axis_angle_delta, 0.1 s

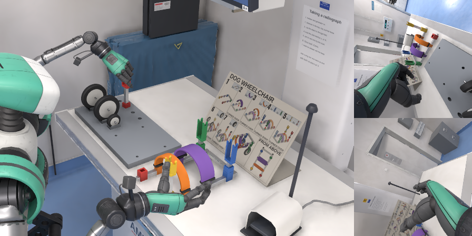R 510 -249 344, 59 80 11, 80 -56 -21, 96, tips 15 -12 123, 21 106 124, 4 106 125, -13 107 122, -28 104 102. L 424 476 245, 50 22 -84, -42 91 -1, 31, tips 15 -15 124, 15 -78 125, 6 -43 74, -10 -40 66, -21 -39 60. Base. Camera 276 -1116 1066, 19 83 -52, 98 -19 5

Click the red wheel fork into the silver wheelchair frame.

right position: 0.0 0.0 0.0
left position: -0.7 5.3 0.0; rotation: 0.51 0.85 0.15 0.6; gripper: 3.2; thumb: 0.0 0.1 0.0; index: 0.1 0.0 0.0; middle: 0.0 0.0 0.0; ring: 0.0 0.0 0.0; little: 0.0 0.0 0.0
base: 0.0 0.0 0.0
